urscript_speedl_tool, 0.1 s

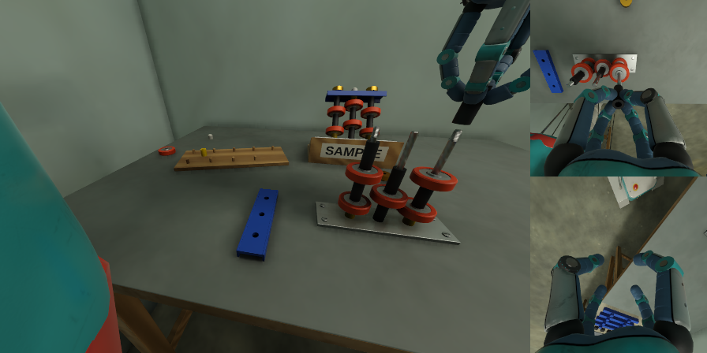R 398 -3 -87, 0 100 0, 42 0 91, 57, tips 0 -35 123, 35 0 123, 0 35 123, -35 0 123. L 231 16 211, -1 100 0, 83 1 56, 9, tips 0 11 122, 12 0 122, 0 -11 122, -11 0 122. Base. Head 44 30. Camera 215, 0 50 87, 100 0 0

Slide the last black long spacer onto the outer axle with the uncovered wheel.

speedl(in_tool([0.000, 0.000, 0.000, 0.00, 0.00, 0.00]), a=5) # right
rq_move(140) # right
set_thumb([0.000, 0.000, 0.000]) # right
set_index([0.000, 0.000, 0.000]) # right
set_middle([0.000, 0.000, 0.000]) # right
set_ring([0.000, 0.000, 0.000]) # right
speedl(in_tool([-0.005, 0.005, 0.021, 0.00, 0.00, 0.00]), a=5) # left
rq_move(255) # left
set_thumb([0.000, 0.000, 0.000]) # left
set_index([0.000, 0.000, 0.000]) # left
set_middle([0.000, 0.000, 0.000]) # left
set_ring([0.000, 0.000, 0.000]) # left
set_base([0.000, 0.000, 0.00])
set_head([0.00, 0.00])
